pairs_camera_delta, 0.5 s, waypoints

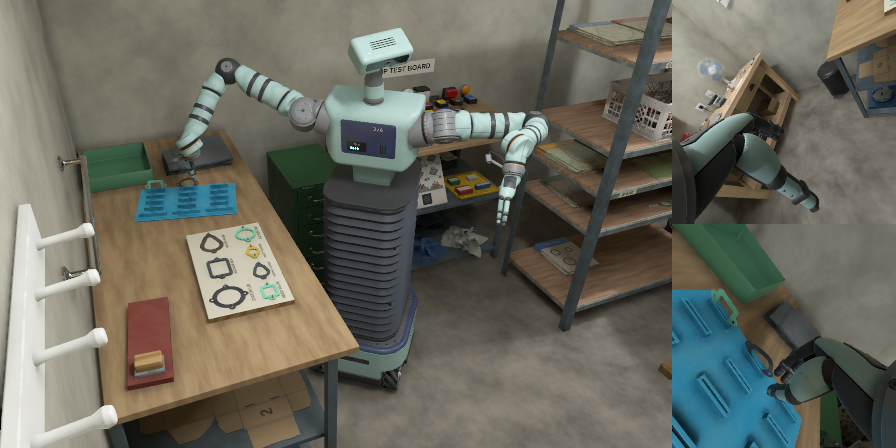R -535 -185 2165, 6 80 60, -33 -56 76, 12, tips 12 27 105, 18 52 105, 3 52 105. L 487 -31 1714, -1 84 55, 28 -52 81, 81, tips 13 10 103, 18 -89 104, 3 -89 105. Base. Camera 1126, 1 -84 -54

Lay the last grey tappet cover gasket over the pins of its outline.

R: position x=-29 y=-5 z=+55 rotation rx=+3.0 ry=+4.3 rz=+9.5 grip=+1 thumb thumb_x=+0 thumb_y=+0 thumb_z=+0 middle middle_x=+0 middle_y=+0 middle_z=+0 | L: position x=+0 y=+0 z=+0 | base forward=+0 left=+0 turn_left=+0.0
